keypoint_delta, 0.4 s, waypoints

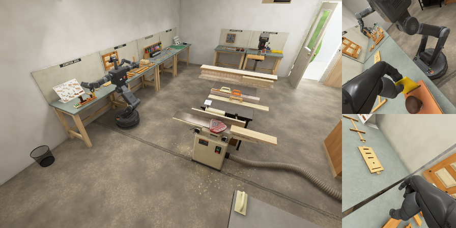R -1106 1222 3267, 0 100 0, -100 0 -5, 40, tips 15 9 124, 15 84 125, 6 44 74, -10 40 66, -22 39 59. L -1387 1303 2428, -3 100 6, -54 4 -84, 0, tips 14 -39 124, 24 -53 125, 6 -55 125, -10 -43 56, -22 -42 51. Base. Camera 2289, -1 59 80, 100 1 0

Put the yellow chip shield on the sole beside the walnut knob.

R500500500495500500504500500t500500500i500500500m500500499r500500500l501500500 L503508493497498512492498505t500488496i498507498m499507497r500500500l501500500 B500500500
